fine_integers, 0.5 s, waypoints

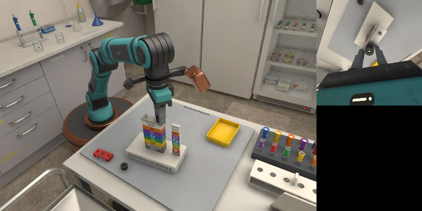R 972 15 197, -1 0 -100, -98 22 1, 33. Camera 1478 -254 649, -72 38 -58, 50 86 -7
97231,1497,19713,19597,-24477,-78,3319

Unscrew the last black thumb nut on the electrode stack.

97250,1490,19699,4179,-31098,39,3319
